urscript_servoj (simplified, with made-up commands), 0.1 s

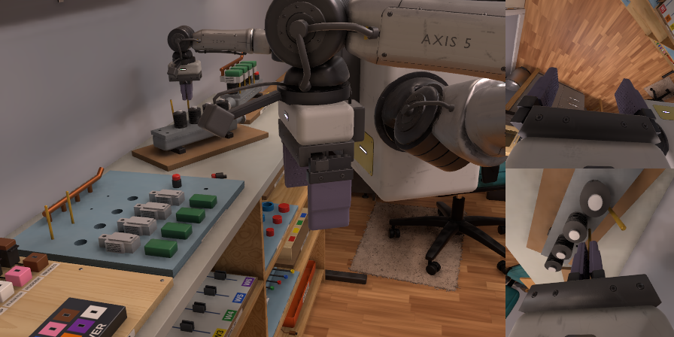R joints 70 89 -67 71 -91 93 -96, 374 -740 1068, 0 0 -100, 98 -20 0, 5. L joints 31 114 -9 127 121 -96 30, 283 440 1239, 0 0 -100, 0 -100 0, 94. Torso joints 525. Base. Camera 417 943 1476, -13 -92 -37, -99 16 -5
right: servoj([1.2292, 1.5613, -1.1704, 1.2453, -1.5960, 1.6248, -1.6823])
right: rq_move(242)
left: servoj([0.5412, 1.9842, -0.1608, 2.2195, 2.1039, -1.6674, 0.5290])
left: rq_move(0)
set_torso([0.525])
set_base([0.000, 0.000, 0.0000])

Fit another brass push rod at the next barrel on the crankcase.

right: servoj([1.2188, 1.5619, -1.1772, 1.2459, -1.5905, 1.6093, -1.6817])
right: rq_move(255)
set_base([0.000, 0.000, -0.0001])
